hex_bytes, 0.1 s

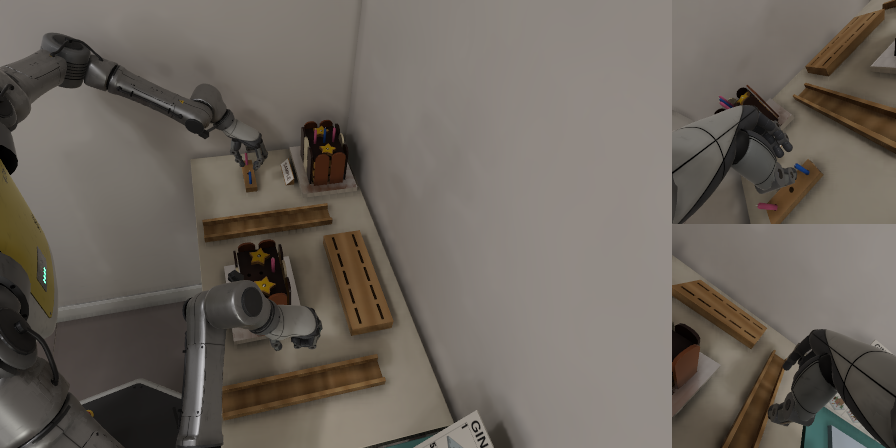R -13 916 468, 0 100 0, 97 0 25, 38, tips 12 13 134, 16 88 135, 7 47 80, -11 43 71. L -189 1001 1095, 0 100 0, -100 0 1, 24, tips 15 -30 134, 26 -71 135, 7 -71 135, -11 -43 71. Base. Camera 1105, 6 75 65, 100 -8 0

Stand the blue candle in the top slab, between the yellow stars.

800800800800800800A228008008008008008008008008008008008007FB80787D800800800C5A800800800800800800800800800800800800800800800
